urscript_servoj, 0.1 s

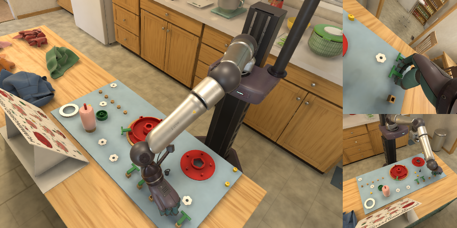R joints -15 80 -33 47 -103 -72 65, 687 142 45, 0 0 -100, 5 100 0, 16, tips 15 30 124, 24 62 125, 6 61 126, -10 40 66, -21 39 60. Torso joints 797. Base. Camera 987 322 843, -58 -41 -71, -64 76 9
servoj([-0.2640, 1.3987, -0.5808, 0.8116, -1.8039, -1.2627, 1.1376])
rq_move(212)
set_thumb([0.015, 0.030, 0.124])
set_index([0.024, 0.062, 0.125])
set_middle([0.006, 0.061, 0.126])
set_ring([-0.010, 0.040, 0.066])
set_little([-0.021, 0.039, 0.060])
set_torso([0.797])
set_base([0.000, 0.000, 0.0000])

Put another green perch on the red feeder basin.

rq_move(233)
set_thumb([0.015, 0.033, 0.124])
set_index([0.024, 0.057, 0.125])
set_middle([0.006, 0.055, 0.126])
